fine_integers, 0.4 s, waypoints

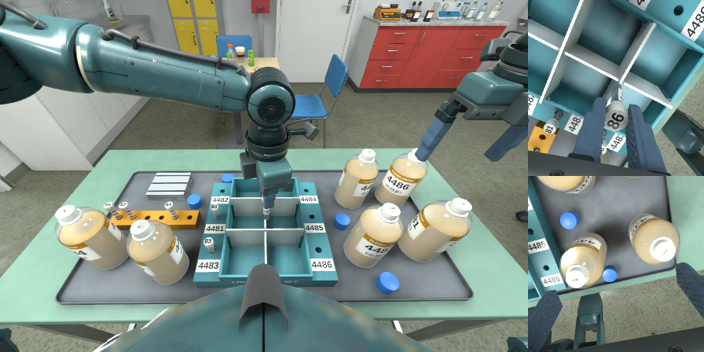R 382 -329 315, 0 0 -100, -1 -100 0, 110. L 377 -6 203, 0 1 -100, -96 -27 0, 19. Base. Head 0 45. Camera 111 0 531, 71 0 -71, 0 -100 0
38223,-32869,31467,31386,-95,-16,11000,37746,-573,20333,-24987,18955,88,1947,0,0,0,-14,7846

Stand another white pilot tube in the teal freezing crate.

38228,-32868,31491,31395,-94,-14,11000,34712,-10433,18515,-25006,18987,5,1468,-26,-14,-1,-10,7846
